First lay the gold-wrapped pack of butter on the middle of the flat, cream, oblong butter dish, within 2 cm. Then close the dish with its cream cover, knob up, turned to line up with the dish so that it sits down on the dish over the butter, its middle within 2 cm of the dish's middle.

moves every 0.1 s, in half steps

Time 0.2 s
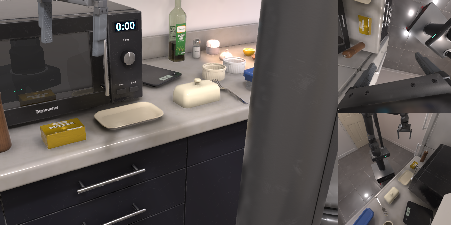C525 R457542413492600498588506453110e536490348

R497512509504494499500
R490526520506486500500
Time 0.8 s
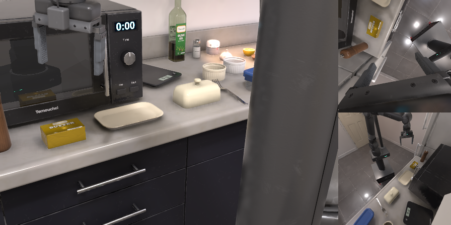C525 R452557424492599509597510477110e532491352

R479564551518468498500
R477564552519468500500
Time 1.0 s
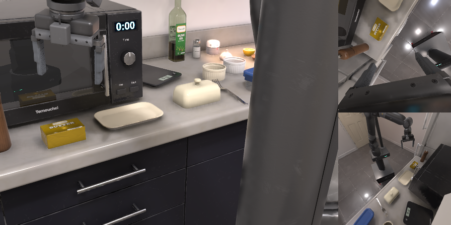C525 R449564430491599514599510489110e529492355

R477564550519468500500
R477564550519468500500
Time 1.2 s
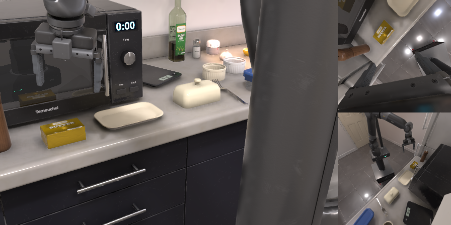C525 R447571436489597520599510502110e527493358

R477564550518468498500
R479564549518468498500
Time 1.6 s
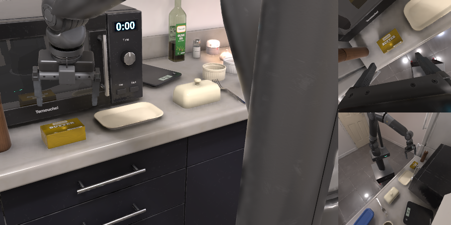C525 R443583445485595528597508525110e521496365

R477568544519468500500
R477564539518468498500
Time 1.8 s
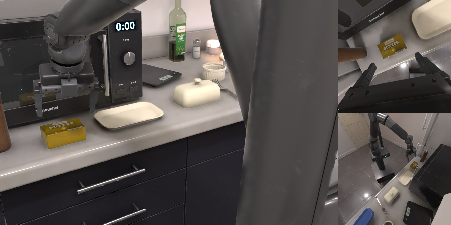C525 R439593451481592534592504540110e519499368

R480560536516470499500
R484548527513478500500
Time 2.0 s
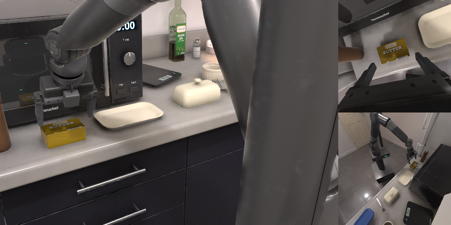C525 R437599455478590536587501550110e516501372

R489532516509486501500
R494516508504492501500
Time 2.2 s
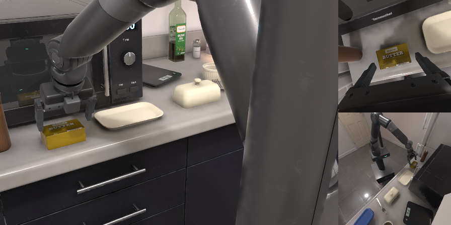C525 R436601456476589538585500553110e515502374

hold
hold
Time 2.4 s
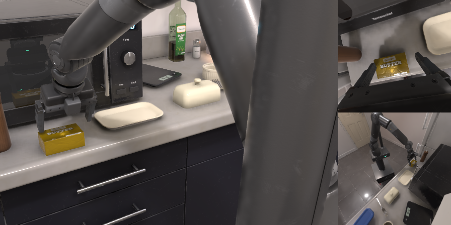C525 R436602457476589538584500554110e515502375

hold
hold
R499500492
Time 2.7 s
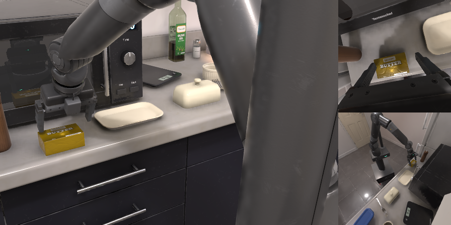C525 R436602457476589538584500554110e515502375

R501500483
R499500473
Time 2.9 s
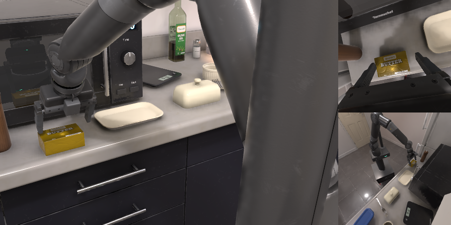C525 R436602455476589538584500554110e515502374

R499504466
R496514476
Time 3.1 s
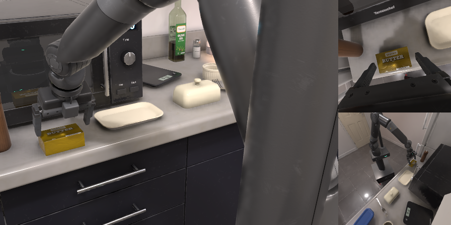C525 R436603452476589538584500554110e515501371

R494524496
R492536507499500498500
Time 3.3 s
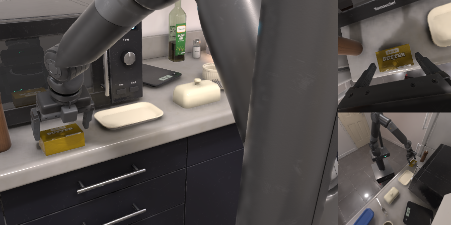C525 R435605450476589538584500554110e514501372

R489540512
R491532511
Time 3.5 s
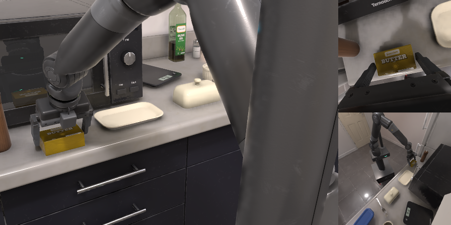C525 R434610452476590538584500554110e511504374

R496518508500498500497
R497506505
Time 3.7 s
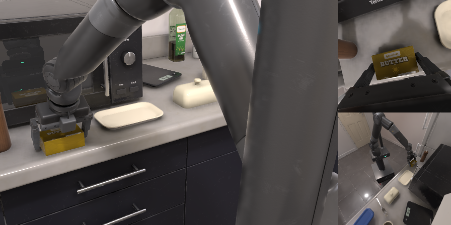C525 R434612452476590538584500554110e510505375

R499502503
R500500500498500501497
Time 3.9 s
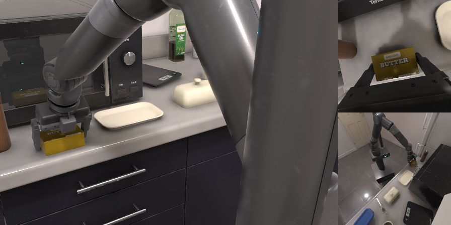C525 R433612453476590537584500555107e510505376

hold
R500500500500500500497
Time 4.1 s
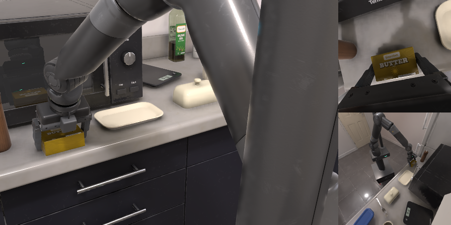C525 R433612453476590537584500555104e510505376

hold
R500500500500500500497
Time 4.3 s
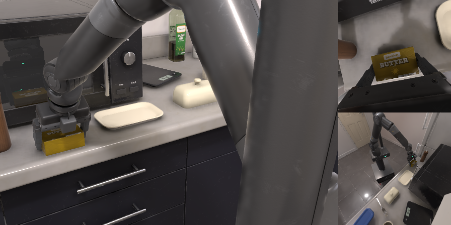C525 R433613453476590537584500555101e510505376

hold
R500500500500500500497
hold
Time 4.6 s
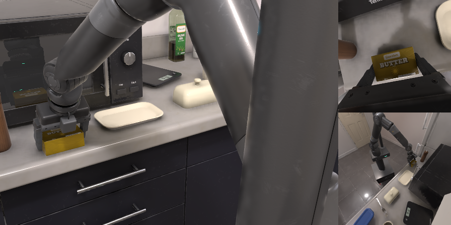C525 R433613453476590537584500555099e510505376

hold
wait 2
R500490500
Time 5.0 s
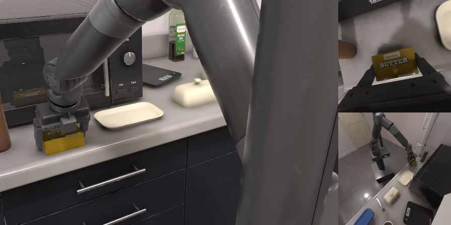C525 R433613453476590537584500555098e510505376

R500476500
R504452505
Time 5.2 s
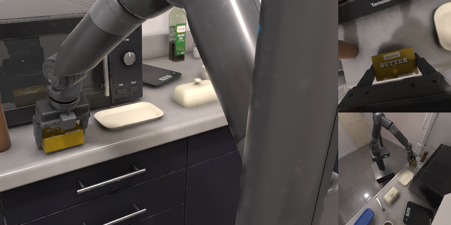C525 R433609453476590537584500555098e511504375

R512436511
R530440526
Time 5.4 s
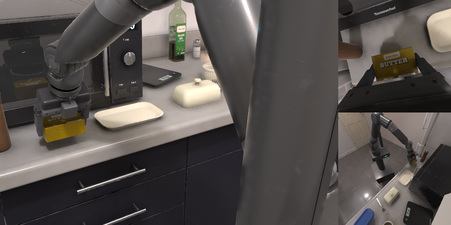C525 R435602455476590537584500555098e514503374

R546456544
R562480559
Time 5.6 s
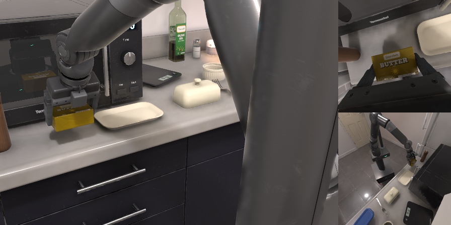C525 R439599459476590537584500555098e518501375

R575496567500502500500
R579504573
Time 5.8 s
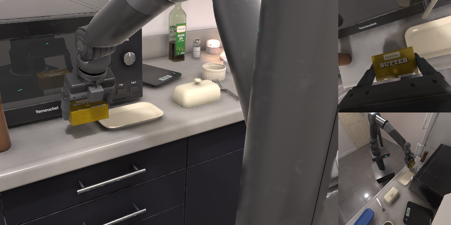C525 R450599468476590537584500554098e521501378

R579504573
R579504573
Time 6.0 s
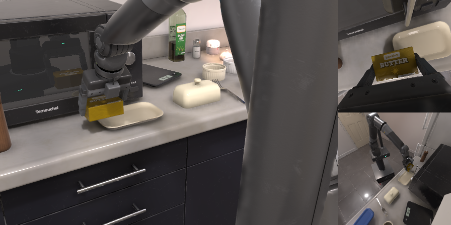C525 R456599474476590537584500554098e525502381

R578504569
R569504561
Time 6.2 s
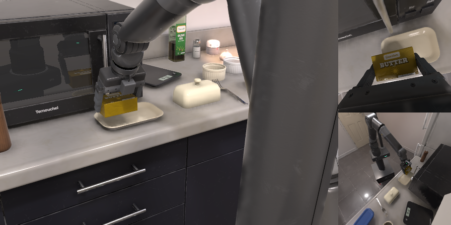C525 R467600483476590537584500554098e528503385

R557502550
R539502533
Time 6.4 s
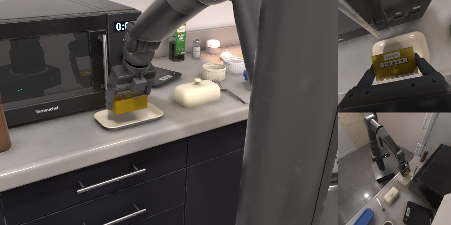C525 R471601487476590537584500554098e531504388

R524500521
R510498509
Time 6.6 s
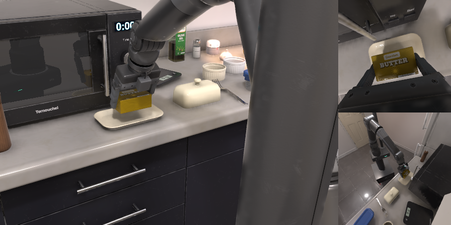C525 R474601490476590537584500554098e533505390

hold
R500498500
hold
R500500500
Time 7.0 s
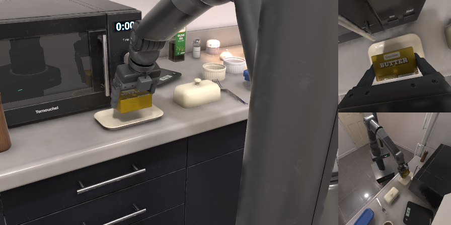C525 R474601490476590537584500554098e533505390

R497504503
R494510508
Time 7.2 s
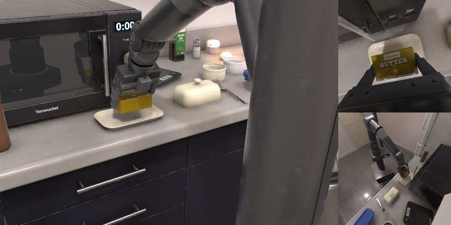C525 R474601490476590537584500554098e532505390

R491520516
R487530519
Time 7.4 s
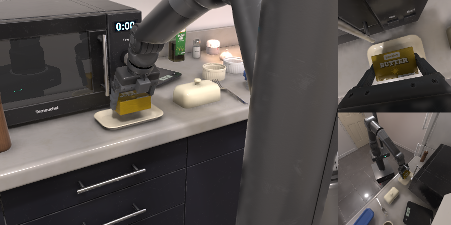C525 R473604492476590537584500554098e531507392

R489534516
R494530508
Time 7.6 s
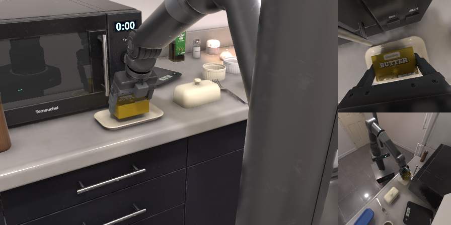C525 R471608494476590537584500554098e530509395

R499522503
R500512500
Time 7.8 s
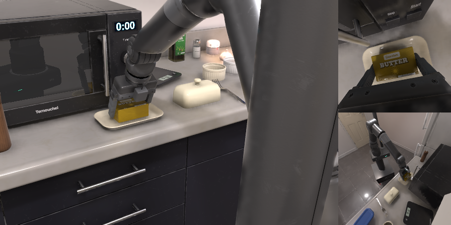C525 R471610495476590537584500554098e529510397

R499504498
hold
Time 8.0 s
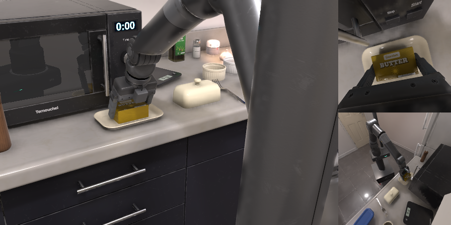C525 R471611495476590537584500554098e529511397

hold
hold
R500498500
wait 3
R500500500500500500512
hold
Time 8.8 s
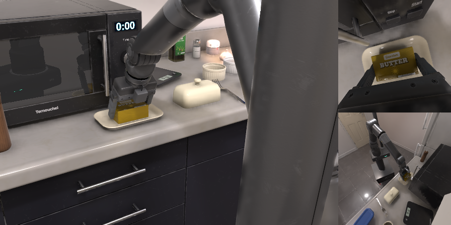C525 R471611494476590537584500554098e529510397

hold
hold
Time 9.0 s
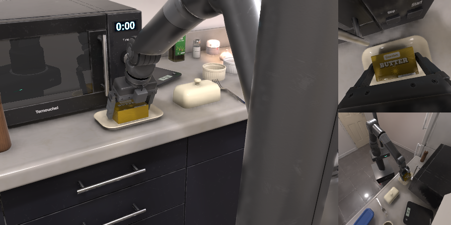C525 R471611494476590537584500554110e529510397

hold
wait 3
R502492499
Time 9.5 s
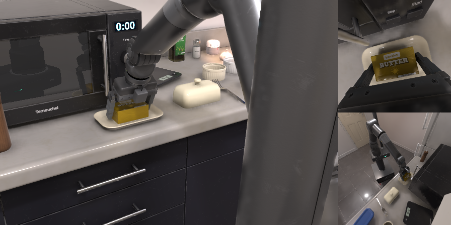C525 R471611494476590537584500554110e529511397

R501480497
R503460495
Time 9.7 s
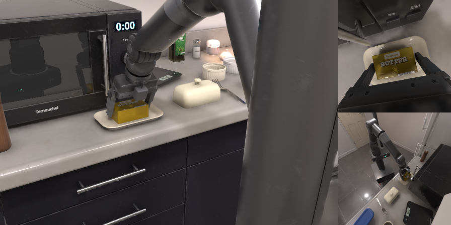C525 R471608494476590537584500554110e530510396

R506442494500500500460
R514428497500500500460
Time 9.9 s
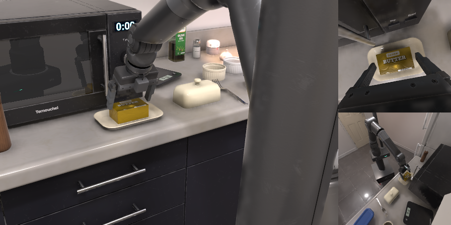C525 R472603493476590537584500554110e531508393

R522424503500500500460
R539436516
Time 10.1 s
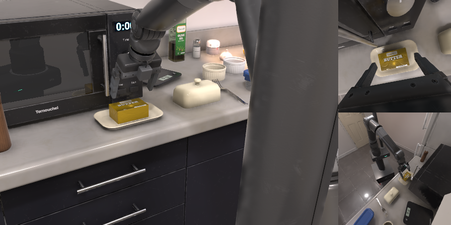C525 R475593494476590537584500554100e533505390

R556456530500502500460
R570482544501504502460
